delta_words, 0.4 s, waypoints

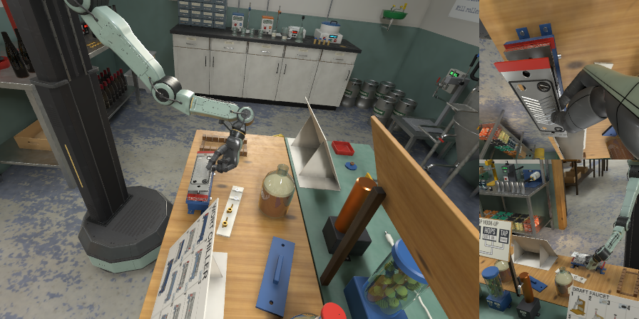R -59 638 763, -67 18 -72, 30 95 -4, 0, tips 19 47 148, 22 63 150, 8 54 75, -13 52 67. Base. Camera 757, 6 61 79, 100 -9 0

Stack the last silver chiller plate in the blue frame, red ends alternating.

R down 12 away 1 tipaway 0t507529487i507469484m500499501r500500500 B500500500
